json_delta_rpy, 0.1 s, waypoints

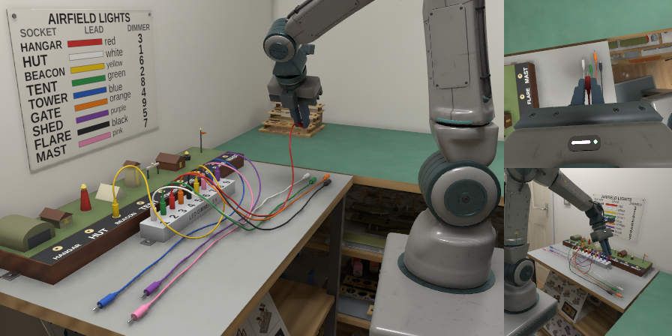R 394 -246 175, -8 -51 -86, -99 16 0, 11. Base. Camera 138 847 426, 31 -90 -31, -94 -33 0

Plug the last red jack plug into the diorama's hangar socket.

{"arm": {"position": {"x": 46.4, "y": 63.8, "z": 3.8}, "rotation": {"roll": 8.8, "pitch": -1.4, "yaw": -2.2}, "grip": 0.00}, "base": {"forward": 0.2, "left": 0.0, "turn_left": 0.0}}
